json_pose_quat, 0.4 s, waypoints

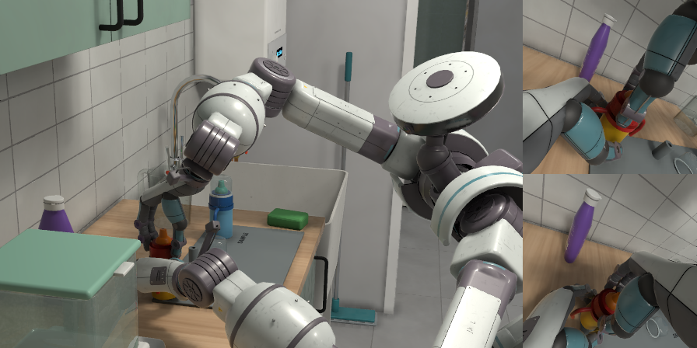R 762 133 121, 0 1 -100, 72 -69 -1, 49, tips 21 23 153, 34 92 154, 9 93 154. L 762 138 48, -9 -85 -53, -99 10 1, 50, tips 22 -22 153, 30 -92 155, 6 -93 155. Base. Camera 658 1563 712, -6 -95 -29, -100 6 2
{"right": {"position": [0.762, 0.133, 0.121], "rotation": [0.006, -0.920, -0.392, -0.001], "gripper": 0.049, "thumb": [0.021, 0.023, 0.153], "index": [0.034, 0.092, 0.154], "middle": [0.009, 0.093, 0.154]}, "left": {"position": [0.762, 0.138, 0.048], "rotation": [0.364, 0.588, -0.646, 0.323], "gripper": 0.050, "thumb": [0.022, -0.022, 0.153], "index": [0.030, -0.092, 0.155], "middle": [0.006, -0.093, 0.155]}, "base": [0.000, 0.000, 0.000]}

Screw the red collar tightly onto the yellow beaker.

{"right": {"position": [0.762, 0.131, 0.121], "rotation": [-0.001, -0.999, 0.038, -0.001], "gripper": 0.034, "thumb": [0.024, 0.053, 0.145], "index": [0.033, 0.076, 0.151], "middle": [0.009, 0.077, 0.150]}, "left": {"position": [0.763, 0.138, 0.047], "rotation": [0.364, 0.588, -0.645, 0.324], "gripper": 0.035, "thumb": [0.025, -0.056, 0.145], "index": [0.030, -0.071, 0.150], "middle": [0.006, -0.080, 0.152]}}
